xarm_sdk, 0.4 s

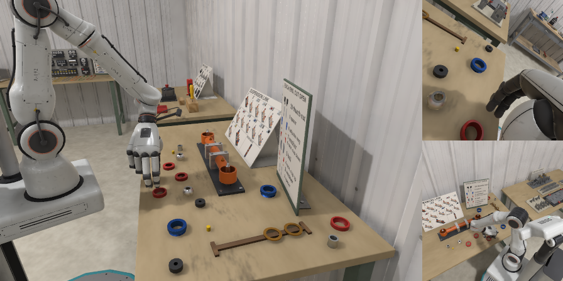R 368 -86 74, -1 0 -100, -49 -87 0, 60, tips 21 26 177, 33 107 178, 9 106 178, -14 57 94, -30 56 84. Base. Camera 115 -902 549, 48 79 -38, 85 -53 -3
arm.set_servo_cartesian([368.3, -86.0, 73.9, 179.7, 0.3, -29.3])
arm.set_gripper_position(371)
arm.move_thumb(21.5, 26.0, 176.8)
arm.move_index(33.2, 107.2, 177.7)
arm.move_middle(9.4, 106.4, 177.9)
arm.move_ring(-14.0, 57.3, 94.1)
arm.move_little(-30.0, 55.5, 84.5)
base.move(0.0, 0.0, 0.0)

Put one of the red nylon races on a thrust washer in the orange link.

arm.set_servo_cartesian([376.1, -93.7, 41.8, 179.7, 0.3, -29.3])
arm.set_gripper_position(317)
arm.move_thumb(21.5, 29.2, 176.8)
arm.move_index(34.2, 104.1, 177.7)
arm.move_middle(8.3, 102.5, 177.9)
arm.move_ring(-14.0, 57.7, 94.0)
arm.move_little(-30.3, 55.4, 84.2)
base.move(-0.1, 0.2, 0.0)
